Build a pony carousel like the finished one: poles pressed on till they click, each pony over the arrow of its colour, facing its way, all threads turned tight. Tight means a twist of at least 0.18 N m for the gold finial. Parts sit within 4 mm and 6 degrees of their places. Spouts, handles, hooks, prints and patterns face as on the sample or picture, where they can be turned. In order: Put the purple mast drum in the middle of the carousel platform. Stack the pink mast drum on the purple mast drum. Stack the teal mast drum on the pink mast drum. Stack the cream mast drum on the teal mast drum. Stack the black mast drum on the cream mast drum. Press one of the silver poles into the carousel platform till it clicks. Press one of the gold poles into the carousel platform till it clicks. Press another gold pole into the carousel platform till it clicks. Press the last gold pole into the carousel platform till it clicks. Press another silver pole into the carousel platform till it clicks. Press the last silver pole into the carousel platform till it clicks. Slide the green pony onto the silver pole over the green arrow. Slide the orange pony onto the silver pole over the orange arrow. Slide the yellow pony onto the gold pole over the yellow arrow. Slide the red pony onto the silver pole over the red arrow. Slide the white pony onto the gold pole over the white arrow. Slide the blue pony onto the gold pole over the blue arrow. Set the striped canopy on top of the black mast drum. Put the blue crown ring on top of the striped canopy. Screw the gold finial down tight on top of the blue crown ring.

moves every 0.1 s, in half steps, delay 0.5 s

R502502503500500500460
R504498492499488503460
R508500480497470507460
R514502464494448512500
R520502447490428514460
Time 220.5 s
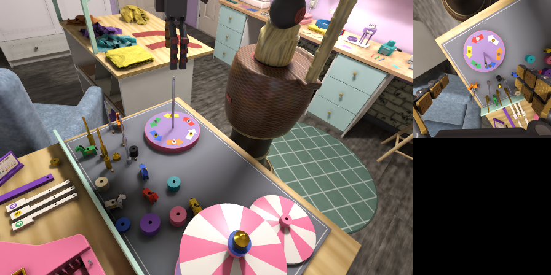C544 R485575410500600500529500404132e563446463

R520512445488424514460
R517528451488432511460
R510538466490452507460
R507538483493474505500
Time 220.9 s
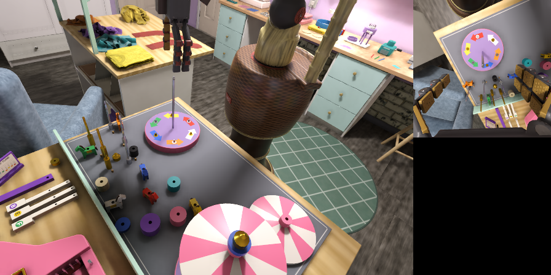C544 R486575407497600498543500410125e564446462

R505532497496490501500
R504520502
R504510502
R504504502
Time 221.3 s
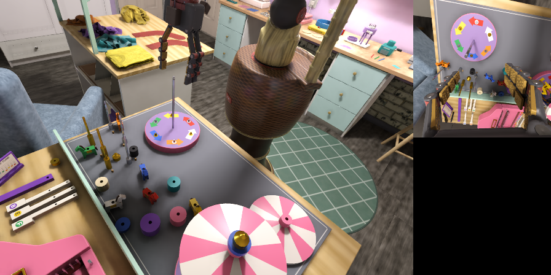C544 R489578397491599489580500440095e566447461

hold
hold
hold
hold
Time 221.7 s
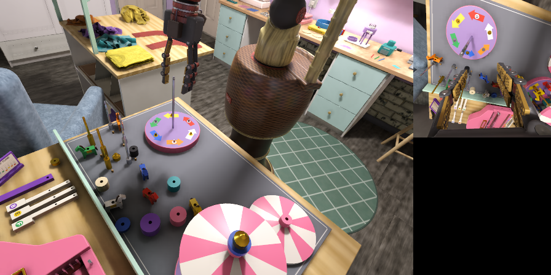C544 R489585394492598485587500450064e563448459

R505498504
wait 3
R503498501501502502500
R501488487504510499500
R498484470508524494500
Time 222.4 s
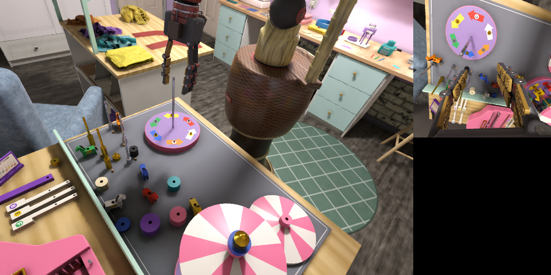C544 R490585394492598485587499450065e563449459

R492508440515546487500
R489538415521564481500
R489562403520572476500
R489568403516574474500
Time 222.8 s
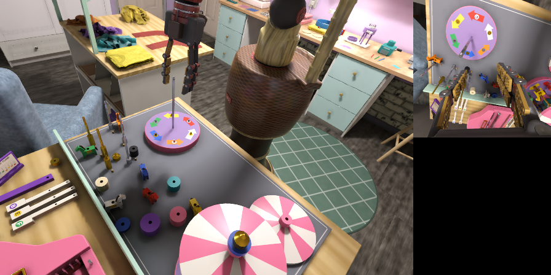C544 R490585394491599485586500449064e563448459

R492568408511574473500
R492564408507572471500
R492566408501572470500
R490568405497574471500
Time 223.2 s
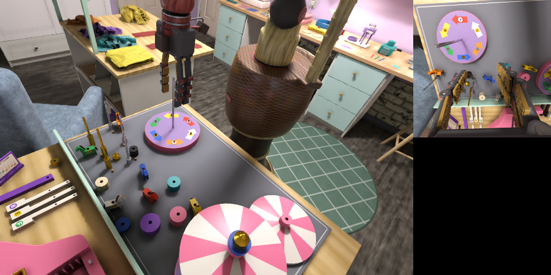C544 R488588379500600500561500421064e554454446

R490568402492574471500
R489566403489574471500
R488564406485572474500
R489560410481568477500
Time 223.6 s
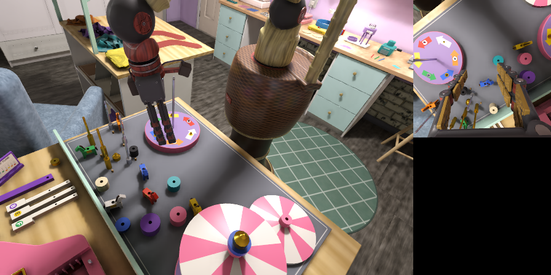C544 R485603358522597504511501401064e537473424

R491550424480560482500
R489540439484550487500
R491528455485536493500
R494520470489524495500
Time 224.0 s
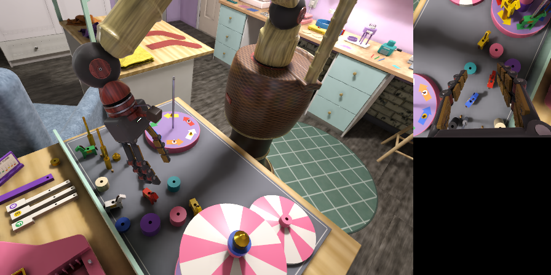C544 R483617336540590484459502409064e523493414

R496512483492516498500
R497506492494510499500
R499504498
R501500502
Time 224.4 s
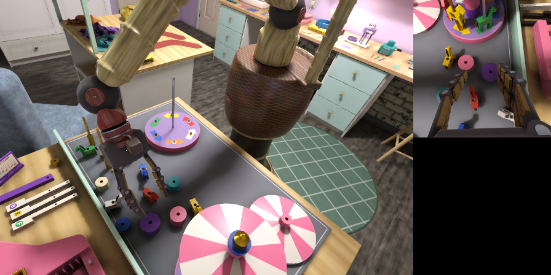C544 R480628320540582459427502432064e518505411

hold
hold
R503518498
R504538492
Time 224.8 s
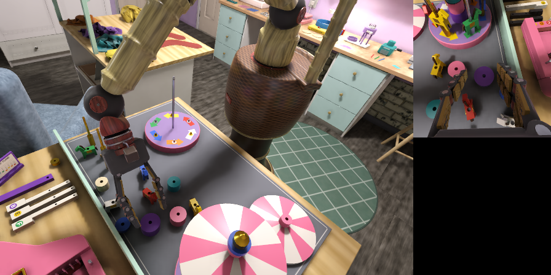C544 R480631316537579452420501439065e517508410

R505546494
R503534498498502501480
R502522503
R503512505
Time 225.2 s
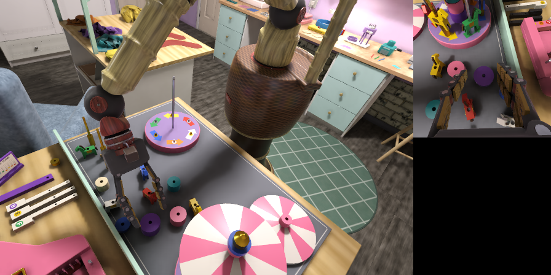C544 R479632316537579451420500440064e517508410

R504506502
hold
hold
hold
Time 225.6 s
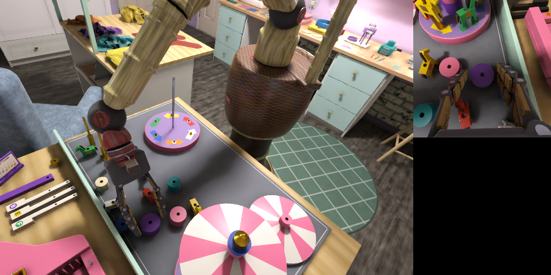C544 R480640315537579451420500440064e516515408

hold
R503498501497500499492
hold
hold
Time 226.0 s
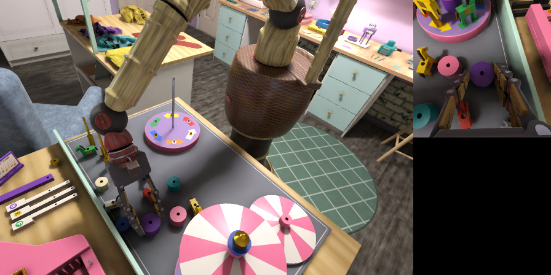C544 R480642315537579451420500440051e516516408

R502474503500500500500
R503446508
R503416525
R506404547
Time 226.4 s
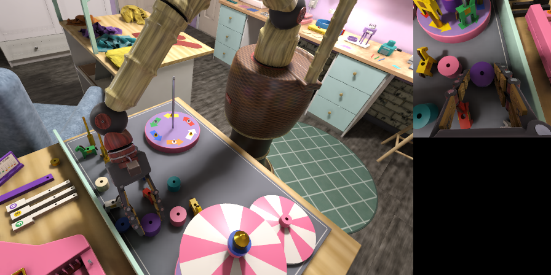C544 R480642315537579451420500440051e516516408

R506402569
R508412585
R509426596
R508432602
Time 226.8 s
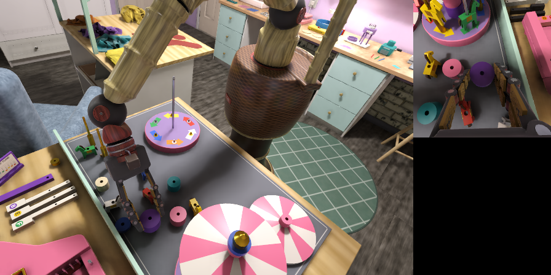C544 R480635316537579451420500440050e517512409

R507436605
R508438606
R508438606
R509438608
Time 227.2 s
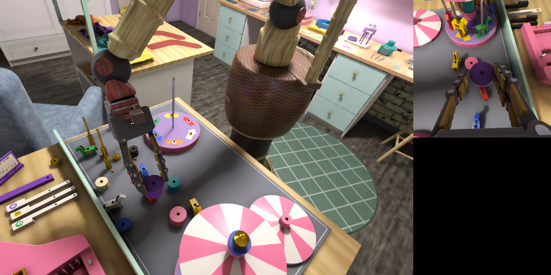C544 R481615332536579450419499441050e521492420

R509438608
R508440606
R507440605
R506442600
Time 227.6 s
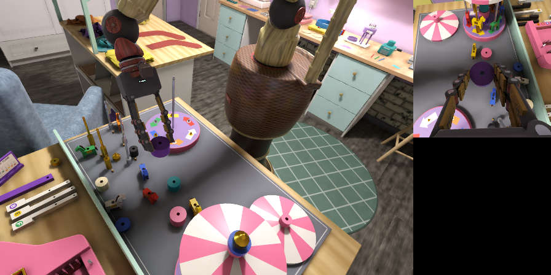C544 R482602354536579450419499441050e525477435

R507450588
R507458573
R505470553
R503480537
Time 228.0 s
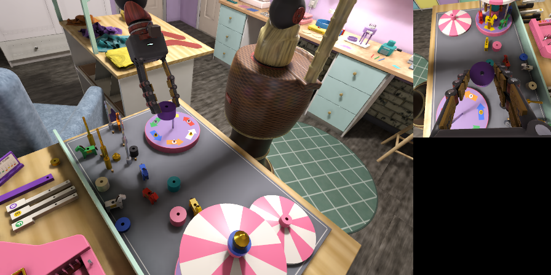C544 R484589377536579450419499441050e532464450

R502488523
R501492516
R502496510
hold
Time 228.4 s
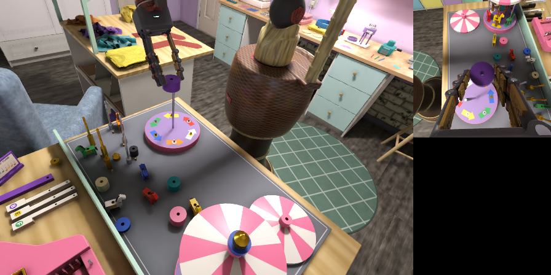C544 R485579394536579450420499441050e540457461

hold
hold
R503500518
R501500533
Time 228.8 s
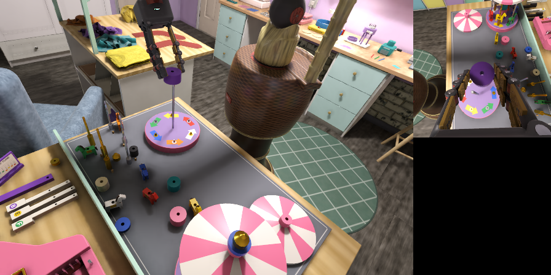C544 R485577399537579451420500440050e542455463

R502500545
R504502544
R502506535
R502510520
R502518510
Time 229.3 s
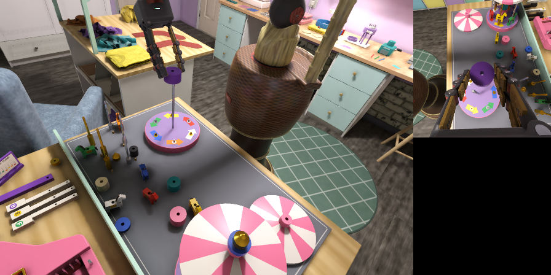C544 R485577399537579451420500440050e542455464

R502522506
R502514503
hold
hold
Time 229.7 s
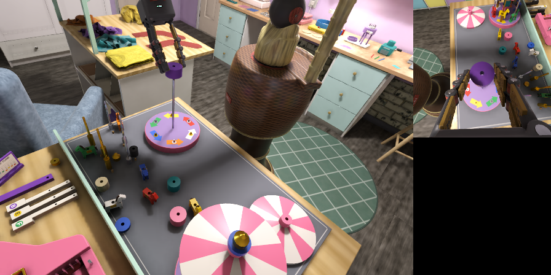C544 R485578408537579450420500440050e542454467

R502522503
R502546503
R502566503
R502576503
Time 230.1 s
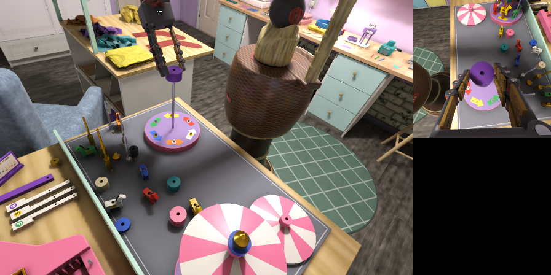C544 R485582409537579451420500440050e540456467

R502582503
R502582503
R502580503
R504580502
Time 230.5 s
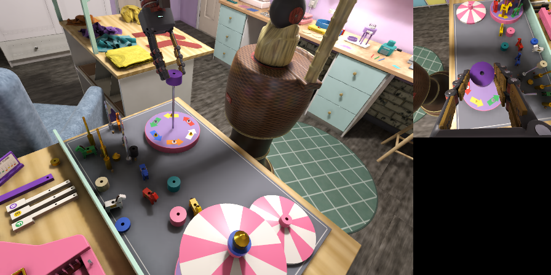C544 R485586409537579451420500440050e537458466

R504582502
R502582503
R502574503
R504564502
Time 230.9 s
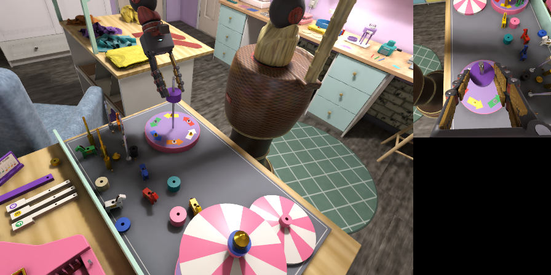C544 R485603409537579451420500440050e528466464

R504550502
R504536502
R502524503
R502516503
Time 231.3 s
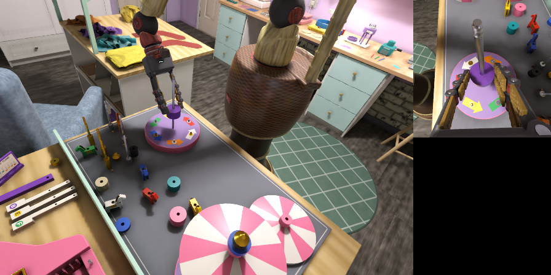C544 R485621409537579451420500440050e518477461

R502508503
hold
R504500502
hold
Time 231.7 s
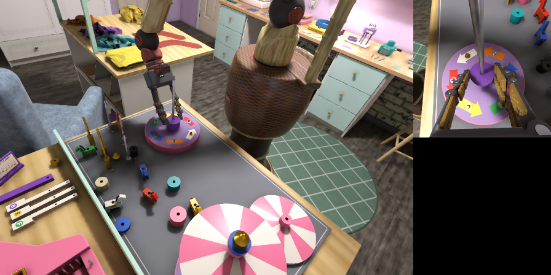C544 R485633409537579451420500440050e512484459

R504500502500500500514
hold
hold
hold
hold
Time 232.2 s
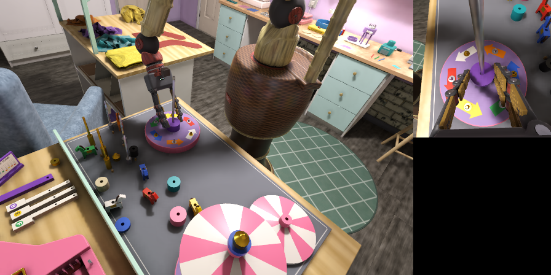C544 R485635409537579451420500440050e511486459

hold
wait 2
R499496503
R492478513
R483456524498500501494
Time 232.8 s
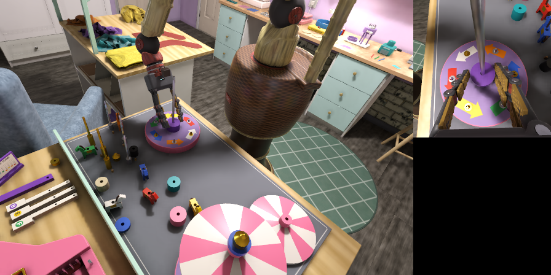C544 R485635409537579451420500440057e511486459

R477426526498498501500
R470410516500496500500
R442428487500486500500
R420462451499476498500
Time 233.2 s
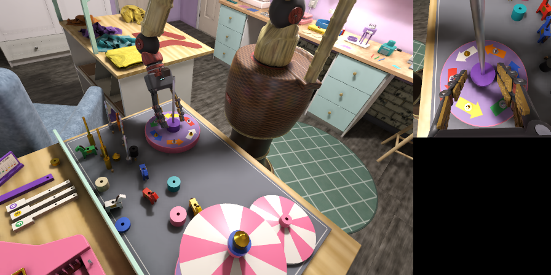C544 R485635409537579451420500440065e511486459

R429490418501470497500
R460502396502468499500
R501502385500468500500
R531498383498468501500
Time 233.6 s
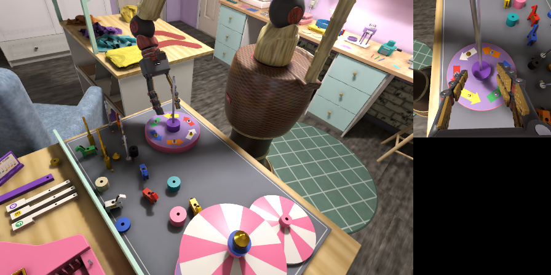C544 R480621414537579451420499439059e516477463

R547496385497472502500
R551498387498474501500
R550500390498474501500
R551502391497474499500
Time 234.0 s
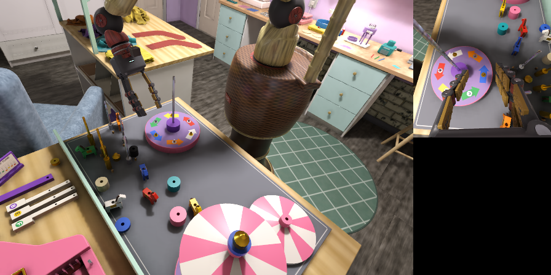C544 R465616398547579460435501424059e509485453

R553500390497474499500
R553500390497474499500
R552502393497476499500
R550506397498476501500
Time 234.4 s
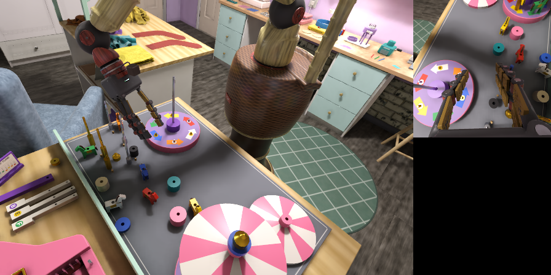C544 R473615373554579472453501412059e511491436

R548518404498478501500
R544530413499480498500
R536546436499484498500
R525554458497490499500
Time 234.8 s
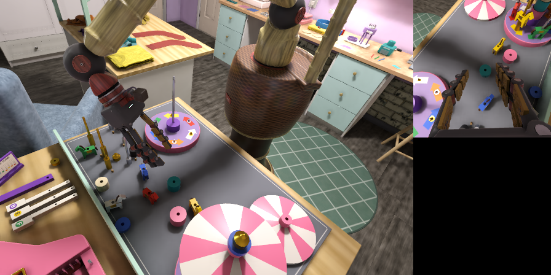C544 R482616352559579482470500405059e515499419

R515548483
R508536497497500499500
R504522502
R504516502
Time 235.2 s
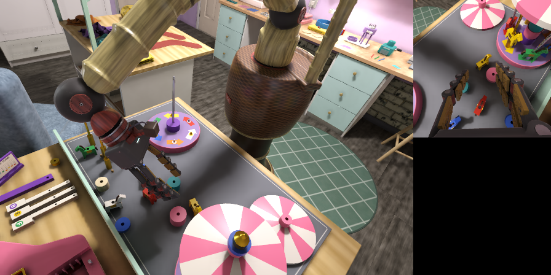C544 R494619327561579494490501401059e519514403

hold
hold
hold
hold
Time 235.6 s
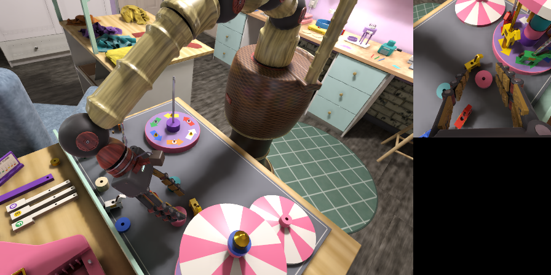C544 R497630321562579498495501400059e520526398

R502518503
R504536502
R504542502
R503530501498500501480
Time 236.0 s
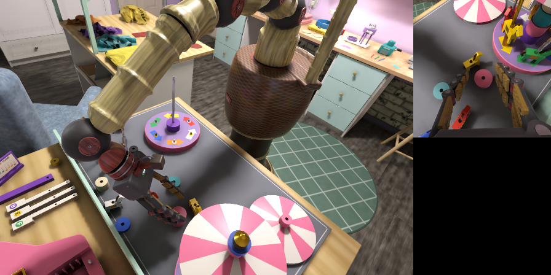C544 R497632321562579497495500400059e519528398

R505520504
R506512505
R504502502
R501490497498502501500
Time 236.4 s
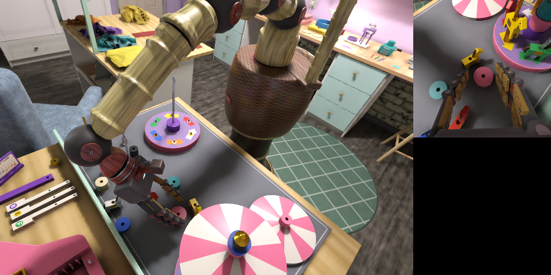C544 R497637321562579497495500400059e519531397

hold
hold
hold
R499490503501500502494
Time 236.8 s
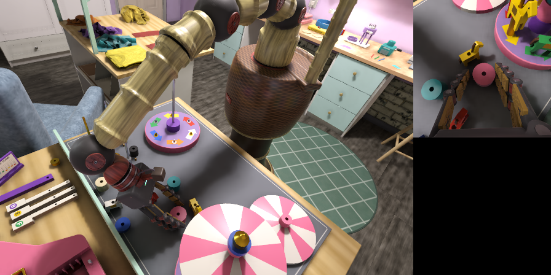C544 R497643321562578497495500400053e518536397

hold
hold
R501466504
R500438507
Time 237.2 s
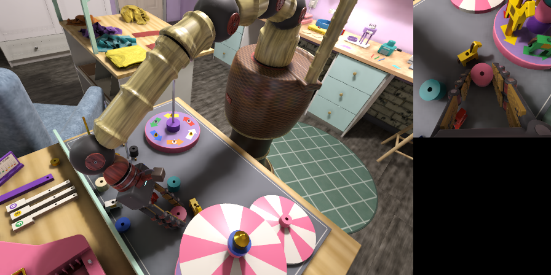C544 R497643320562578496495500400043e518537397

R497402514
R499384530498498501500
R494380551498496501500
R494396572498494501500
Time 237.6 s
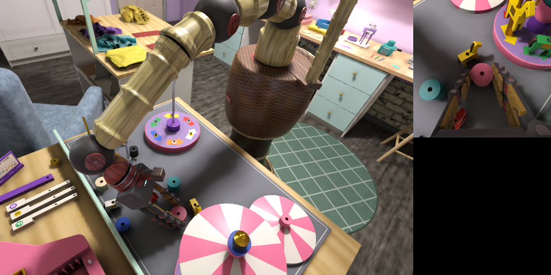C544 R497643321562578497495500400043e518537397

R493416588499494498500
R494432599501492497500
R494438607502492499500
R493442609502492499500
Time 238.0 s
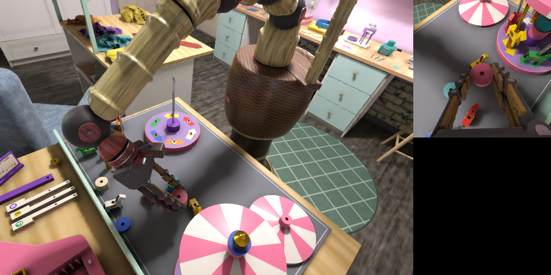C544 R497624326561579497495500400043e520521400

R494442611502492499500
R494444611502492499500
R494444611503492501500
R494444611502492499500
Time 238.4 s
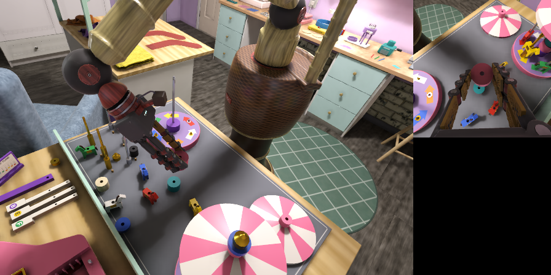C544 R495608346561579499500499400043e521499412

R493444609500492500500
R494446607502492499500
R495454591502492499500
R497464573
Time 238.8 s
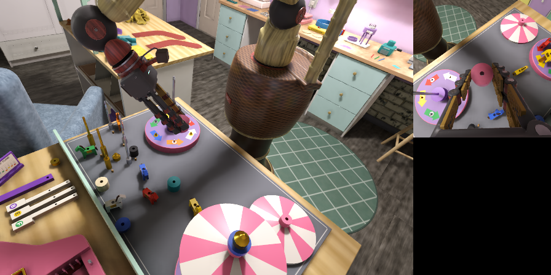C544 R493596369561579502504499400043e524483425

R499474554503496501500
R499480537
R500486524
R500492517500498500500
